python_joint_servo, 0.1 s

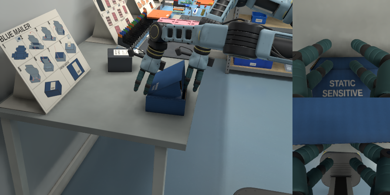R joints 108 13 -112 94 -83 70 -13, 477 2 77, 18 0 -98, 2 -100 0, 25, tips 19 -21 131, 19 20 131, -19 21 131, -19 -21 131. L joints 99 7 -113 53 -81 67 -44, 650 66 73, 27 0 -96, 2 -100 1, 27, tips 19 21 131, 19 -22 131, -19 -21 131, -19 21 131. Torso joints 617. Base. Camera 445 1103 592, 16 -87 -47, -98 -20 4
right.servo_j([1.890, 0.229, -1.951, 1.644, -1.453, 1.216, -0.222])
right.gripper.move(0.025)
right.move_thumb(0.019, -0.021, 0.131)
right.move_index(0.019, 0.020, 0.131)
right.move_middle(-0.019, 0.021, 0.131)
right.move_ring(-0.019, -0.021, 0.131)
left.servo_j([1.728, 0.126, -1.973, 0.917, -1.408, 1.164, -0.769])
left.gripper.move(0.027)
left.move_thumb(0.019, 0.021, 0.131)
left.move_index(0.019, -0.022, 0.131)
left.move_middle(-0.019, -0.021, 0.131)
left.move_ring(-0.019, 0.021, 0.131)
torso.move(0.617)
base.move(0.000, 0.000, 0.000)

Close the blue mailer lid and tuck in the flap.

right.servo_j([1.888, 0.229, -1.950, 1.639, -1.452, 1.216, -0.233])
right.gripper.move(0.024)
right.move_thumb(0.018, -0.021, 0.131)
right.move_middle(-0.019, 0.021, 0.130)
right.move_ring(-0.019, -0.020, 0.131)
left.servo_j([1.791, 0.188, -1.962, 1.050, -1.390, 1.213, -0.709])
left.move_ring(-0.019, 0.022, 0.131)
